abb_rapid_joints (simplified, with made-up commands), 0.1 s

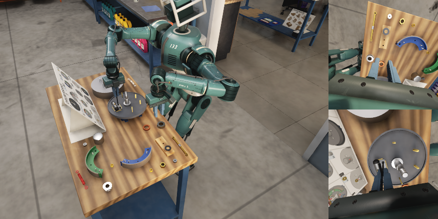R joints 101 6 -99 76 -77 85 -20, 482 33 139, 0 1 -100, -100 3 0, 4. L joints 124 75 -109 112 104 -99 127, 383 359 207, -1 -1 -100, 100 0 -1, 22. Torso joints 386. Base. Camera 767 1065 947, -38 -64 -67, -87 50 1
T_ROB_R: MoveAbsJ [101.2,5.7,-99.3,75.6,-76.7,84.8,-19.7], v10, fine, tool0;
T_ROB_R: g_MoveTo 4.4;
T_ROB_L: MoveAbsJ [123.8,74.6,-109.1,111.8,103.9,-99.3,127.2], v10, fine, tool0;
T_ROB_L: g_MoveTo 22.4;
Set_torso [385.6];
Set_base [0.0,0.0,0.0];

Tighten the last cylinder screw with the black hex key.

T_ROB_R: MoveAbsJ [101.9,5.7,-98.8,75.6,-76.2,85.5,-19.7], v30, fine, tool0;
T_ROB_R: g_MoveTo 0.3;
T_ROB_L: MoveAbsJ [123.8,74.6,-109.0,111.9,103.9,-99.4,127.3], v10, fine, tool0;
Set_base [-0.2,0.0,0.0];
